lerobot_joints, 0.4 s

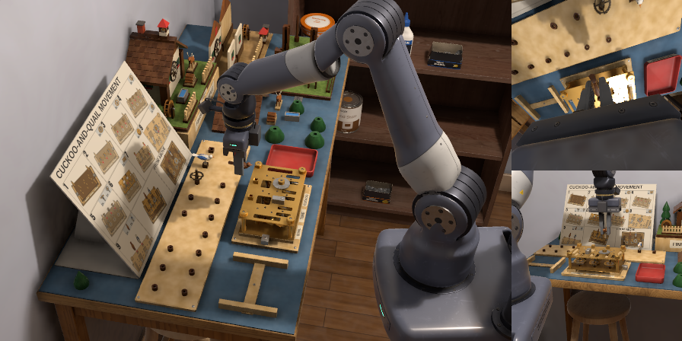R joints 33 38 85 -1 58 -19, 450 -255 125, -1 -1 -100, -24 -97 1, 12. Torso joints 532. Camera 461 956 1160, -3 -76 -65, -100 3 0
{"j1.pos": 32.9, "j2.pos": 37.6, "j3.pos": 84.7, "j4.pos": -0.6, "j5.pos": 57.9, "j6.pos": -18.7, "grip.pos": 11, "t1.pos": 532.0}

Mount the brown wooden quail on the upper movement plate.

{"j1.pos": 29.3, "j2.pos": 34.0, "j3.pos": 93.0, "j4.pos": -0.4, "j5.pos": 53.6, "j6.pos": -15.1, "grip.pos": 0, "t1.pos": 532.0}
